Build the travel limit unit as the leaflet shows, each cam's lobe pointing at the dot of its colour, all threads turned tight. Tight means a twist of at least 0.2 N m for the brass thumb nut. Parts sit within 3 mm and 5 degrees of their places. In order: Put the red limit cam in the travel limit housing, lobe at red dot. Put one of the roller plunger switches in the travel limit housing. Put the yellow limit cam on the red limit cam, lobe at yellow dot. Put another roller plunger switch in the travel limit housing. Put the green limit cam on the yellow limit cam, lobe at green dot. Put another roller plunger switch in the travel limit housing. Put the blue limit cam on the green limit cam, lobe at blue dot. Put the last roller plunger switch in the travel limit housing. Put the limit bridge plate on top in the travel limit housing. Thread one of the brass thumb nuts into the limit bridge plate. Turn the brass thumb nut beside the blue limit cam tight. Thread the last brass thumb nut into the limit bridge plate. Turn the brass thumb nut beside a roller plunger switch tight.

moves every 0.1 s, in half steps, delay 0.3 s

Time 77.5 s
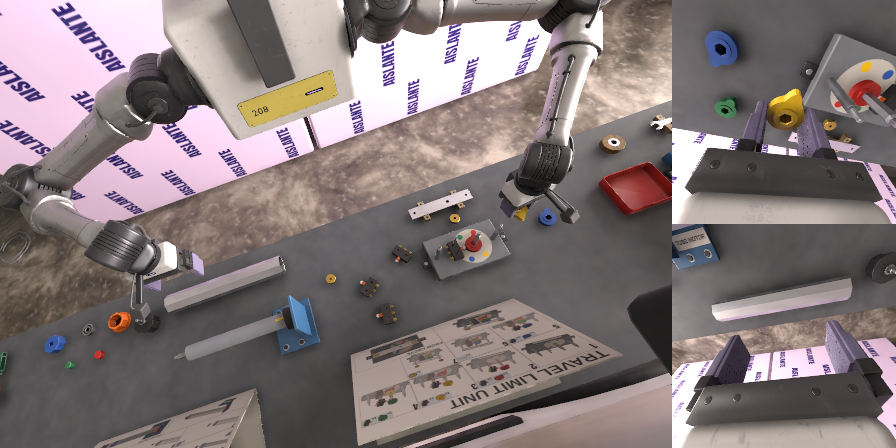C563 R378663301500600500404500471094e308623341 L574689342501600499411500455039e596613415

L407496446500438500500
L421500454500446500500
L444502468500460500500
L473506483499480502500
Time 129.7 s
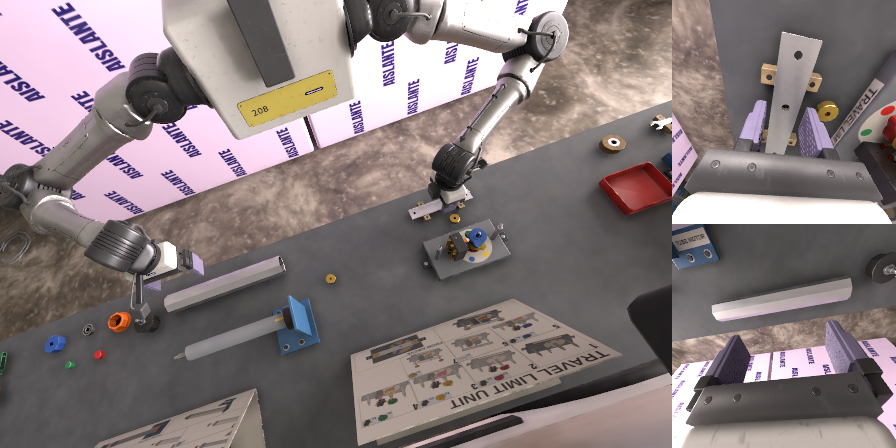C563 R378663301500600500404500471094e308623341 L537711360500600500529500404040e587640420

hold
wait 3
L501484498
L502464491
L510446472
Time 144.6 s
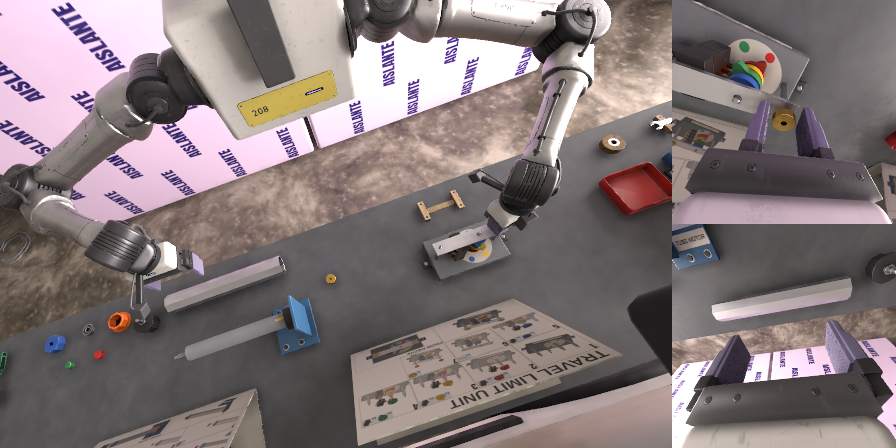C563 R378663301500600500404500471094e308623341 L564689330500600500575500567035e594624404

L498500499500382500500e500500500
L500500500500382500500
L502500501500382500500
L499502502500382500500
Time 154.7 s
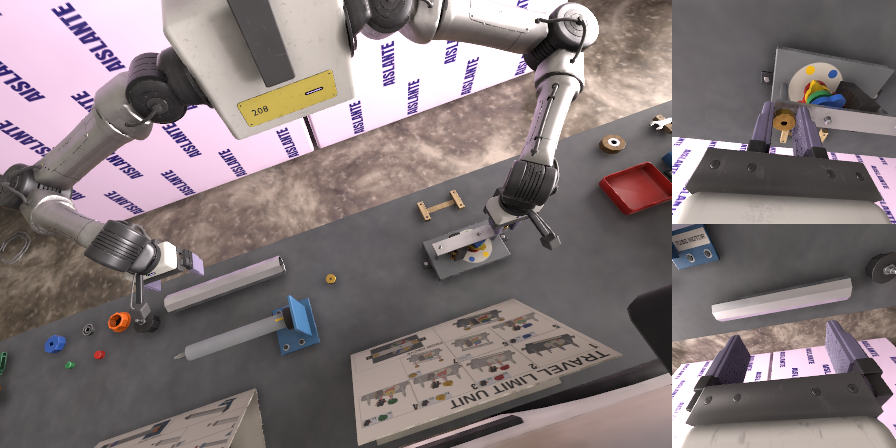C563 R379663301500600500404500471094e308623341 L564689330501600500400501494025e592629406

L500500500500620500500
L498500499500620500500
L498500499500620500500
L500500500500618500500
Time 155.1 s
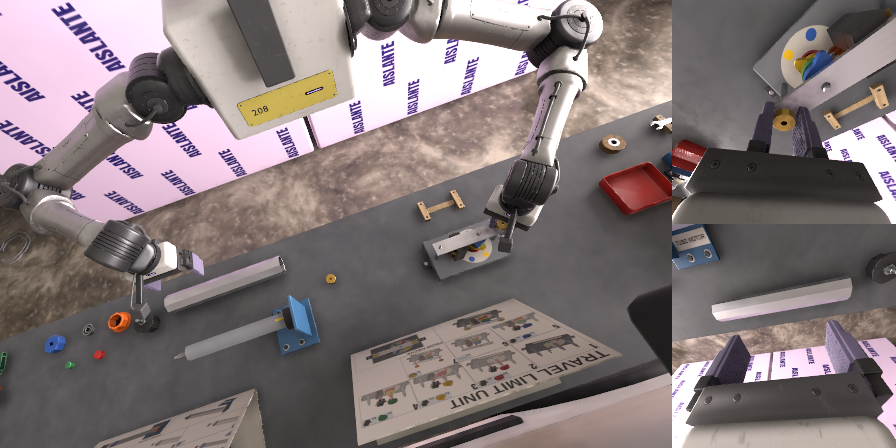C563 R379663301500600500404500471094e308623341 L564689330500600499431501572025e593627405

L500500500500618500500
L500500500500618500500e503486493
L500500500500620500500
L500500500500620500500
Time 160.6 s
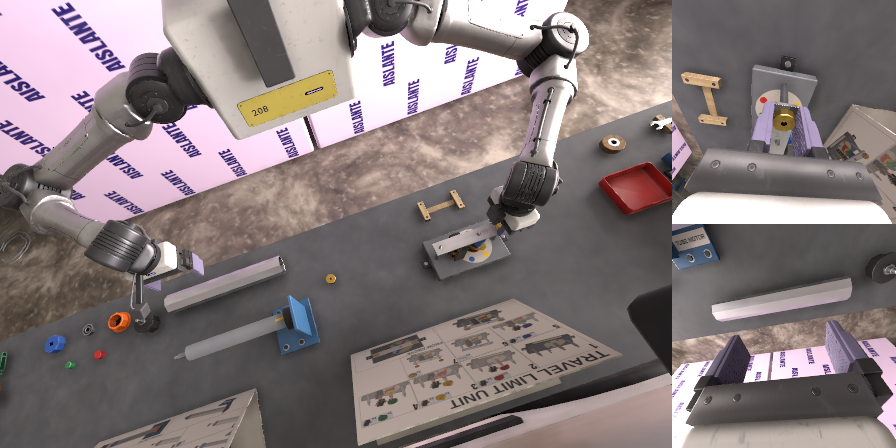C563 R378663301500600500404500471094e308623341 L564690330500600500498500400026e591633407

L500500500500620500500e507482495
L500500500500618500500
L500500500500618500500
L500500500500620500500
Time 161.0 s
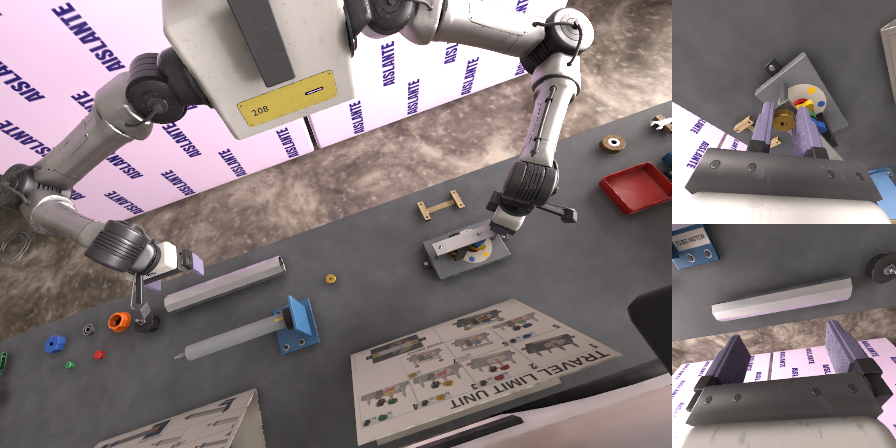C563 R378663301500600500404500471094e308623341 L564690330500600500422500437026e592630406

L500500500500620500500
L500500500500618500500
L500500500500620500500
L500500500500618500500
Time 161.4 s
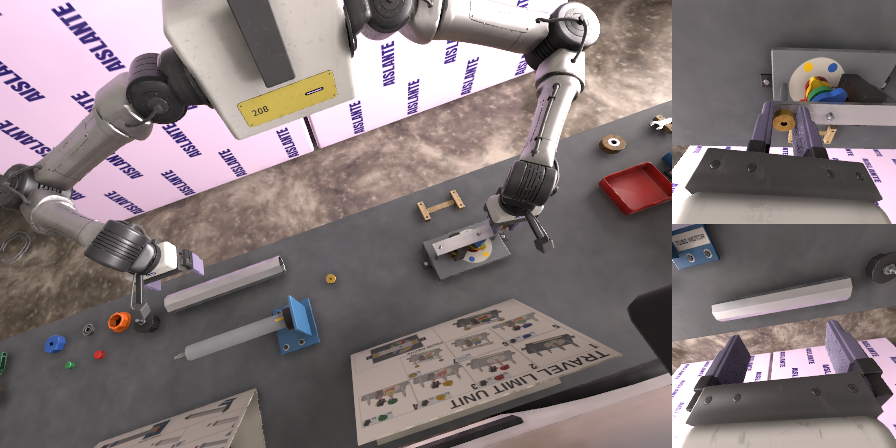C563 R379663301500600500404500471094e308623341 L564690330500600500402500518026e592628406

L500500500500618500500
L500500500500620500500
L500500500500620500500
L500500500500618500500e504486495
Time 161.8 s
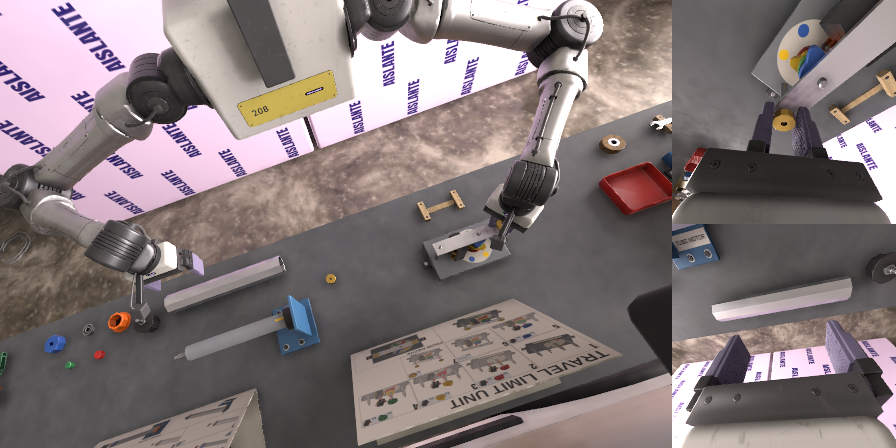C563 R378663301500600500404500471094e308623341 L564690330500600500441500581026e593627405

L500500500500618500500
L500500500500620500500
L500500500500620500500
L500500500500620500500
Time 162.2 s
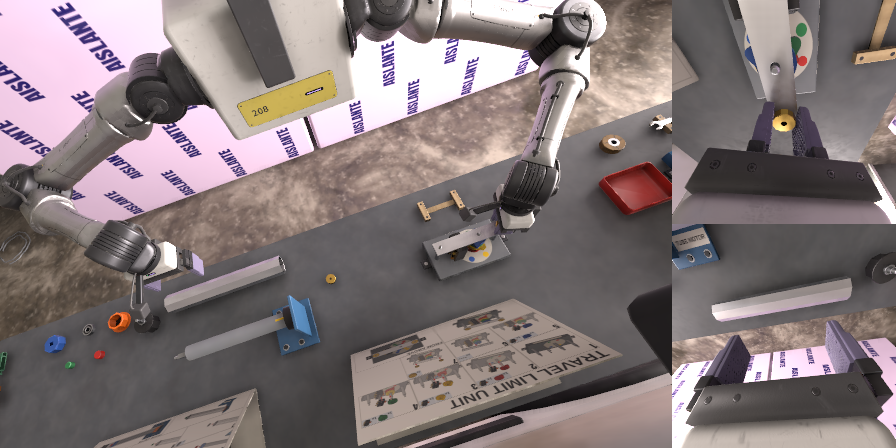C563 R378663301500600500404500471094e308623341 L564690330500600500535500594026e593625404

L500500500500618500500
L500500500500612500510
L500500500500576500500
L500500500500536500500
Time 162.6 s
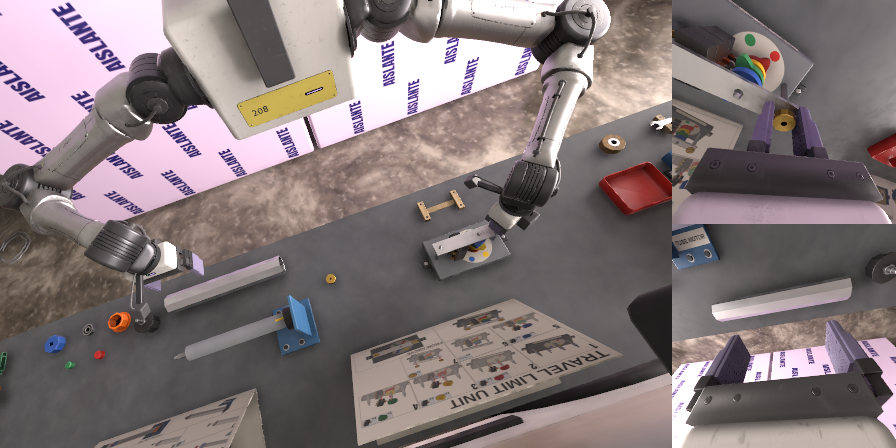C563 R378663301500600500404500471094e308623341 L564690330500600500590500544026e594624404

hold
hold
hold
hold
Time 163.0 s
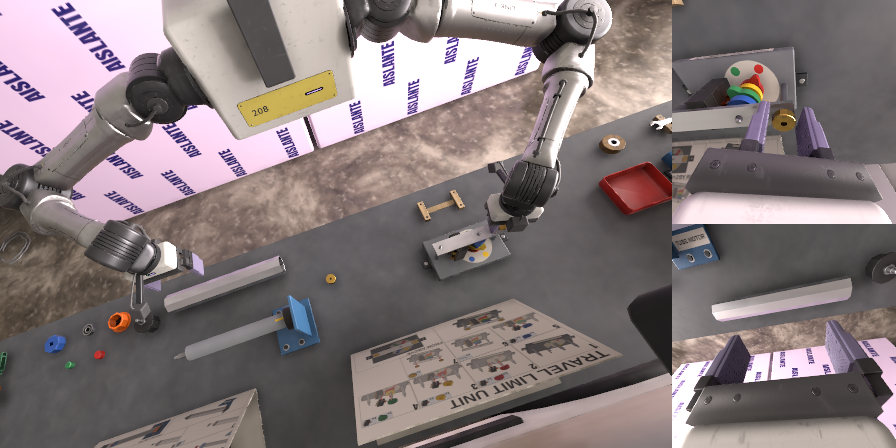C563 R378663301500600500404500471094e308623341 L564690330500600500600500498036e594623404

hold
L500500500500452500500
L500500500500404500500
L500500500500384500500
L500500500500382500500e500500500
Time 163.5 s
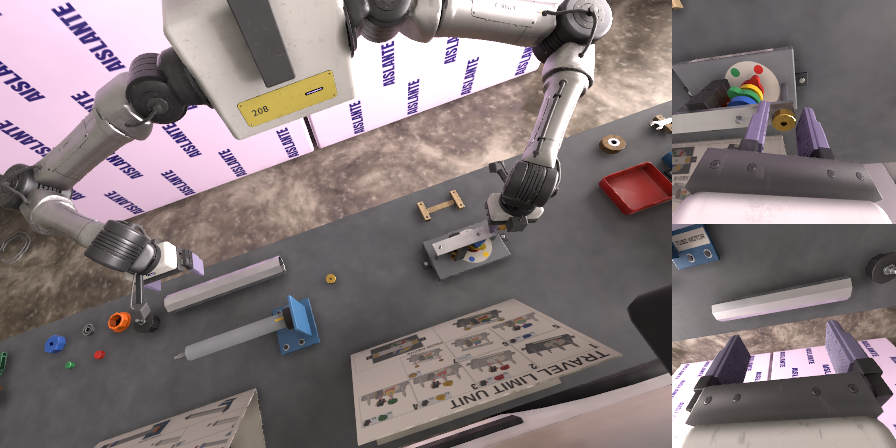C563 R378663301500600500404500471094e308623341 L564690330500600500598500521036e594623404

L500500500500382500500
L500500500500380500500
L499502502500382500500
L498500499500382500500
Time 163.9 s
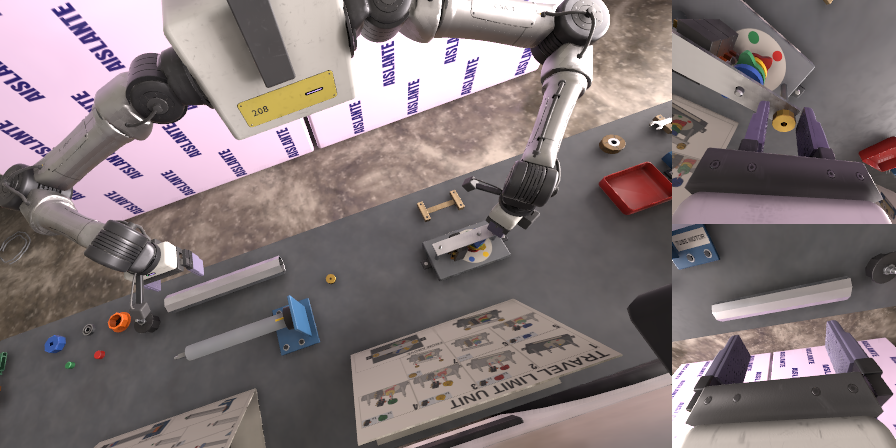C563 R378663301500600500404500471094e308623341 L564690330500600500557500582036e594624404

L500500500500382500500
L500500500500382500500
L500500500500382500500
L500500500500382500500
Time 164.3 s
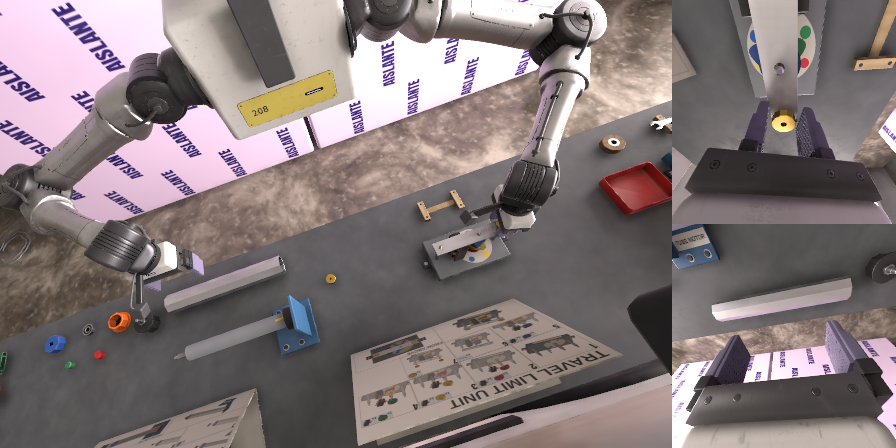C563 R378662301500600500404500471094e308623341 L564690330500600499464501593036e593626405

L500500500500380500500
L500500500500380500500e498504499
L500500500500382500500
L501500498500382500500
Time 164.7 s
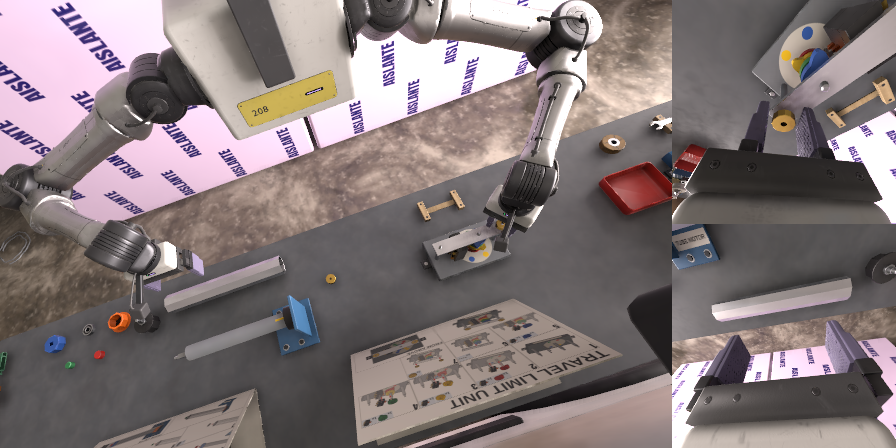C563 R378663301500600500404500471094e308623341 L564690330500600499409501542036e592628406

L500500500500382500500
L499500502500382500500
L500500500499382502500
L500500500499382502500
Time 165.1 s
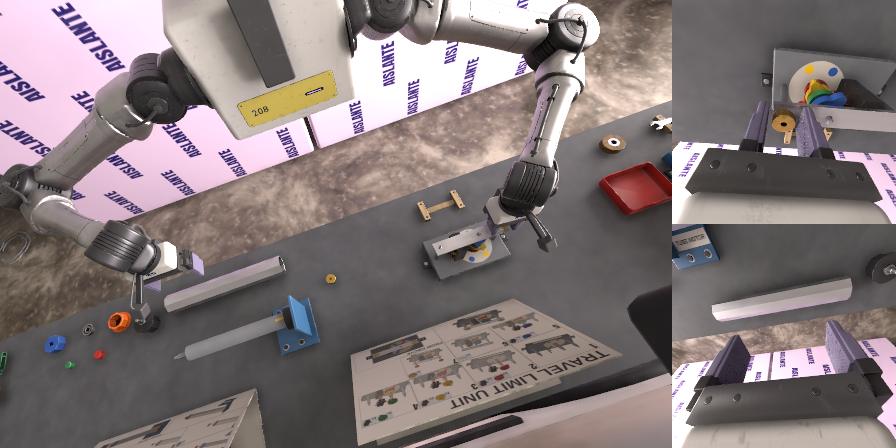C563 R378663301500600500404500471094e308623341 L564690330501600500409501459036e592630406

L500500500500382500500
L500500500500382500500e497506500
L500500500500382500500
L502500501500388500464
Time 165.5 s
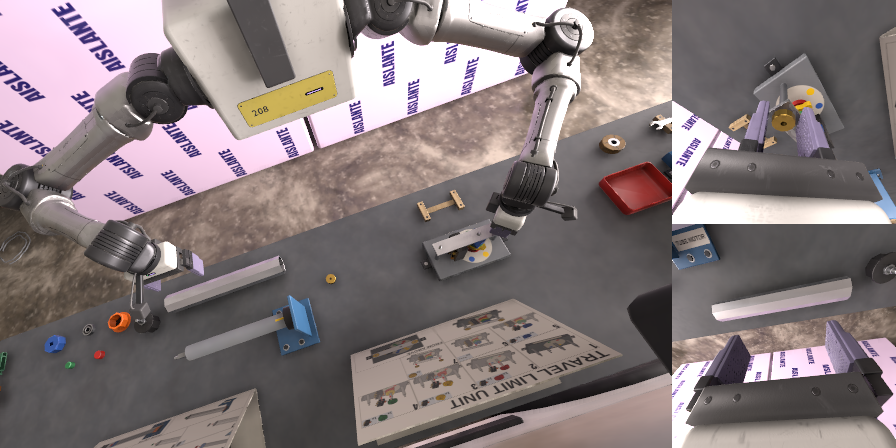C563 R379663301500600500404500471094e308623341 L564690330500600500472500404036e591633407

L500502500500424500500
L500500500500464500500
hold
L500500500500498500500
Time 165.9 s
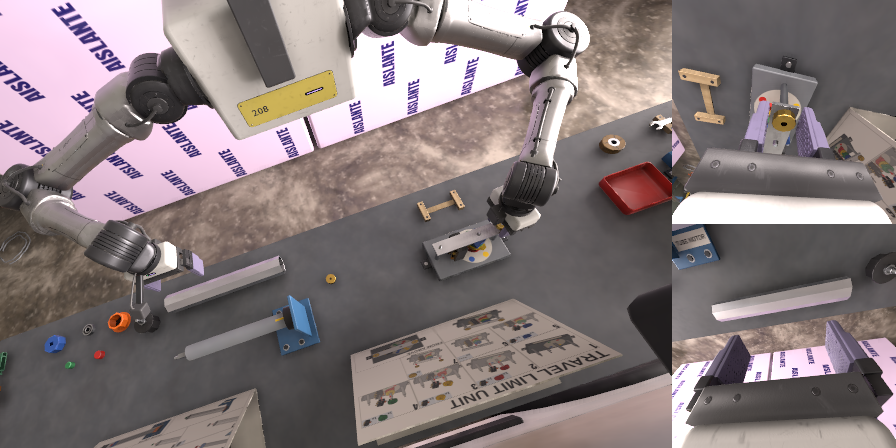C563 R378663301500600500404500471094e308623341 L564690330500600500545500411036e590634407

hold
hold
hold
hold
L500500500500550500500
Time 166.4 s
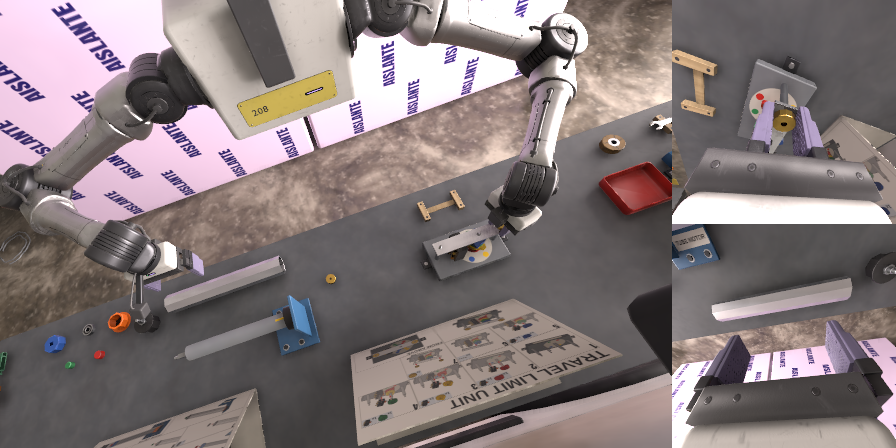C563 R378663301500600500404500471094e308623341 L564690330500600500549500413026e590635407

L500500500500598500500
L500500500500618500500
L500500500500620500500
L500500500500620500500
L500500500500620500500
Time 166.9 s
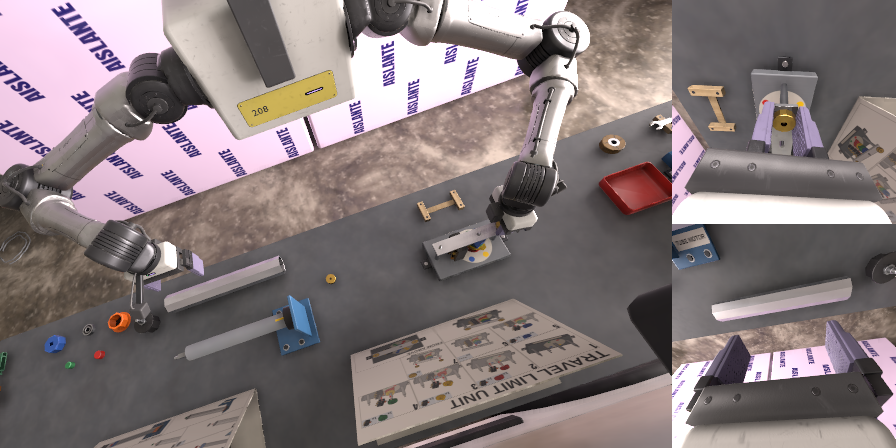C563 R378663301500600500404500471094e308623341 L564690330500600500495500400026e591633407

L500500500500620500500
L500500500500620500500e505484494
L500500500500618500500
L500500500500620500500
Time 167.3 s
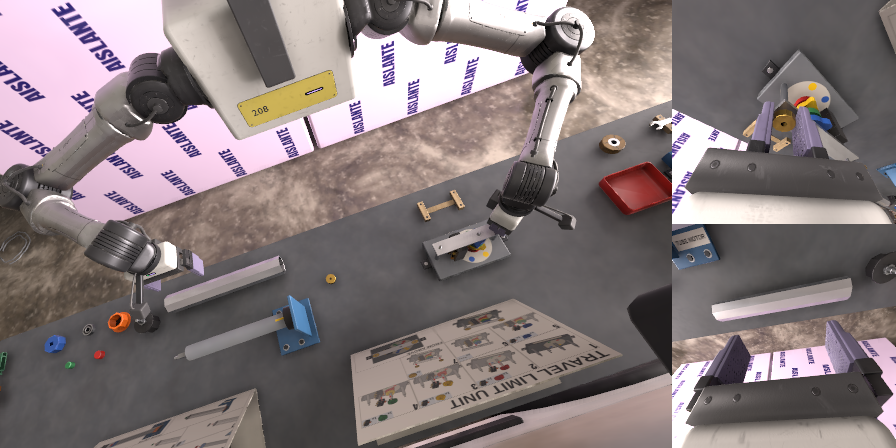C563 R378663301500600500404500471094e308623341 L564690330500600500414500449026e592631406

L500500500500620500500
L500500500500620500500
L500500500500620500500
L500500500500620500500
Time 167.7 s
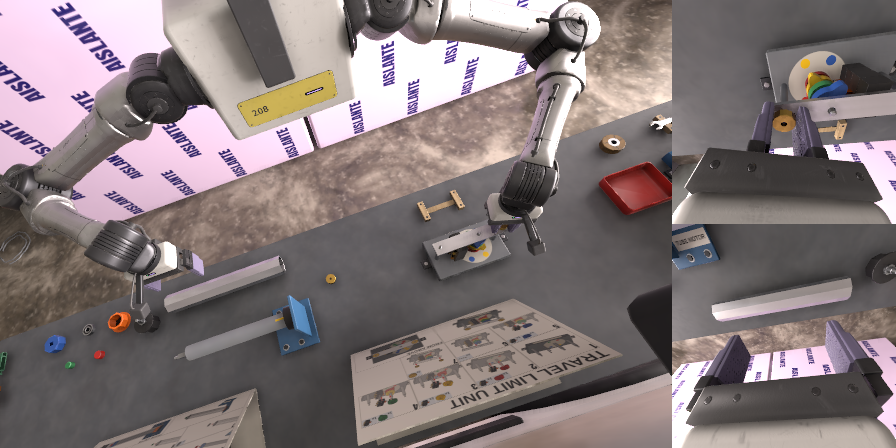C563 R378663301500600500404500471094e308623341 L564690330500600500403500523026e592628406

L500500500500620500500
L500500500500620500500
L500500500500620500500e504486495
L500500500500620500500
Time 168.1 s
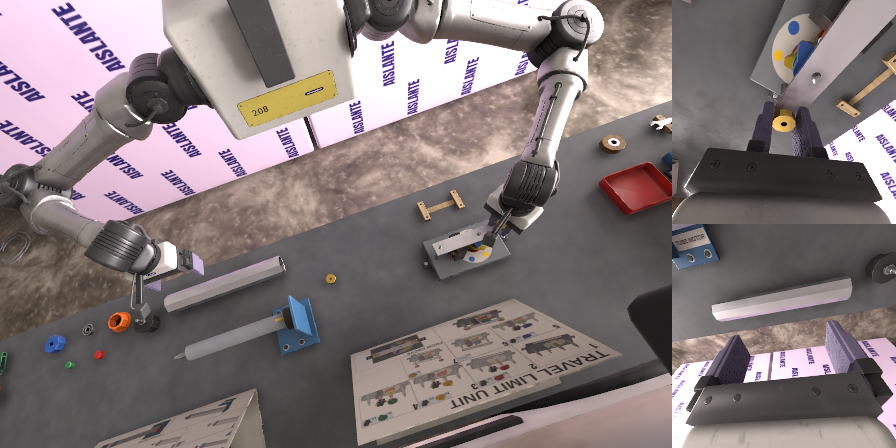C563 R378663301500600500404500471094e308623341 L564690330500600500466500594026e593627405

L500500500500620500500
L500500500500620500500
L500500500500620500500
L500500500500620500500
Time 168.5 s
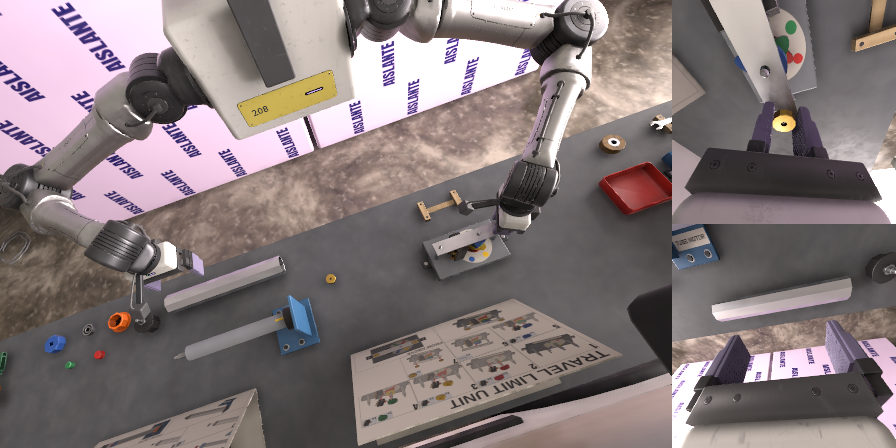C563 R378663301500600500404500471094e308623341 L564690330500600500540500592026e593625404

L500500500500622500500
L500500500500614500500
L500500500500574500500
L500500500500530500500
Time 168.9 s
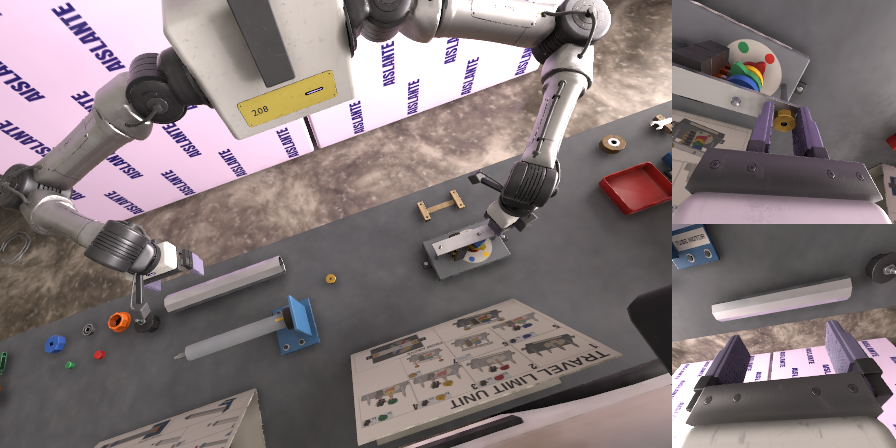C563 R378663301500600500404500471094e308623341 L564690330500600500596500528026e594624404

hold
hold
hold
L500500500500502500510
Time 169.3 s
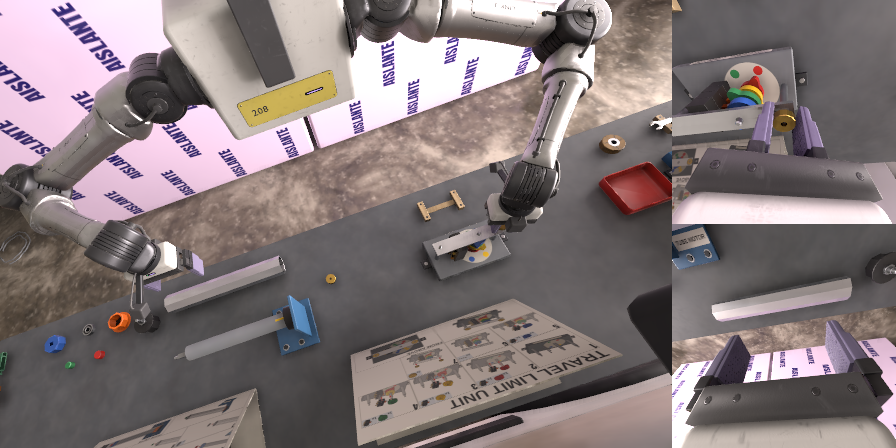C563 R378663301500600500404500471094e308623341 L564690330500600500600500497026e594623403

L500500500500502500509
hold
hold
hold
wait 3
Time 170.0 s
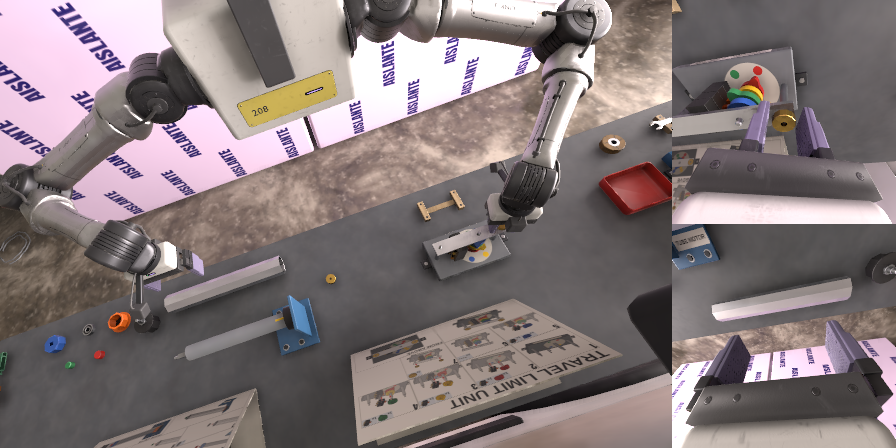C563 R378663301500600500404500471094e308623341 L564690330500600500600500496035e594623403

L500478500
L496456499500496500500
L480444497500482500500
L456448491500466500508
L427466485500444500500e494508462
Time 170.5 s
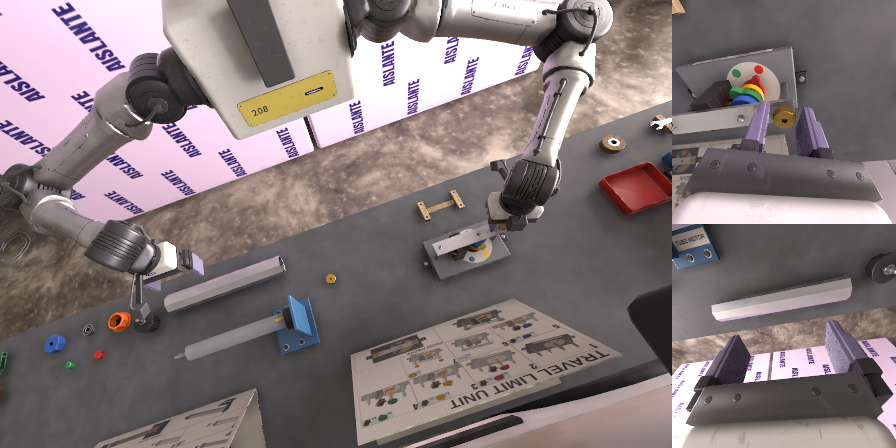C563 R378663301500600500404500471094e308623341 L564686330500600500600500497035e594622404

L405486480500426500500
L395498480500418500500
L395502480500418500500
L398512480500418500500
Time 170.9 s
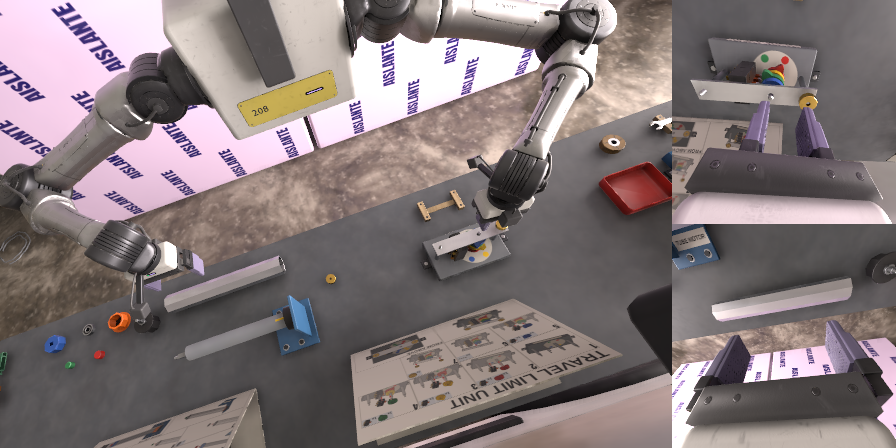C563 R379663301500600500404500471094e308623341 L550678327500600500594500534040e593623396

L401524479502420501500
L401532482500420500500
L401534482500420500500
L400536481499420502500
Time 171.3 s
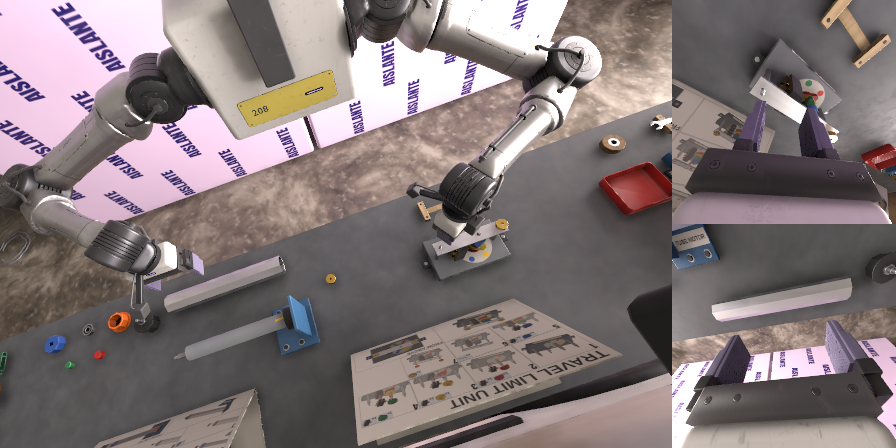C563 R379663301500600500404500471094e308623341 L529681323500600500559500581043e585635382

L401534479499422502500
L403534481500422500500
L403534481500420500500
L400534481500420500500
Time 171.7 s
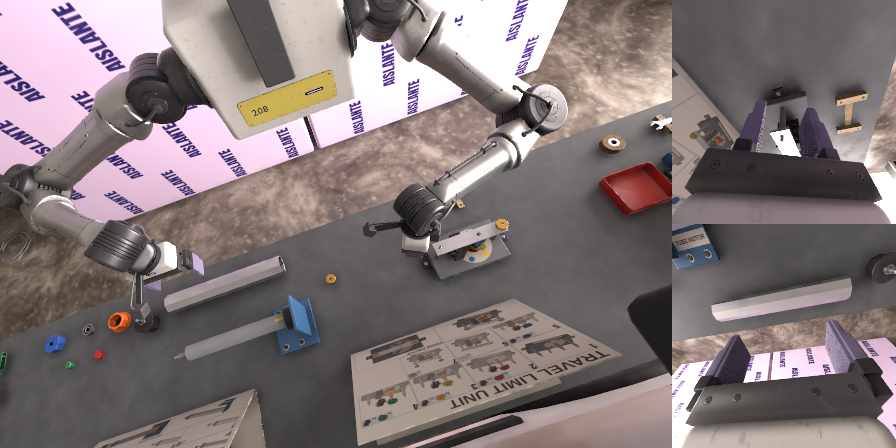C563 R378663301500600500404500471094e308623341 L505689318500600500498500600043e571649369

L401532482500422500500
L403532481500422500500e414540464
L403534481498420499500e414530464
L404534479498420499500e405534478
